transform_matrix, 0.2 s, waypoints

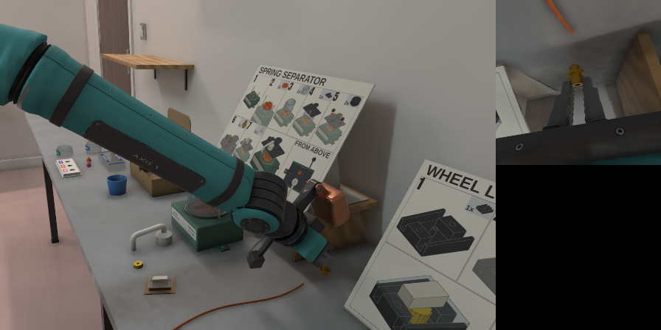R 847 -141 49, 73 2 -68, -2 100 0, 13. Camera 371 -646 463, 47 82 -32, 88 -48 5
matrix: -0.682 -0.022 0.731 0.847 -0.014 1.000 0.017 -0.141 -0.731 0.001 -0.682 0.049; gripper: 0.013

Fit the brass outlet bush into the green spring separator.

matrix: -0.682 -0.027 0.731 0.847 -0.018 1.000 0.021 -0.141 -0.731 0.001 -0.682 0.057; gripper: 0.000
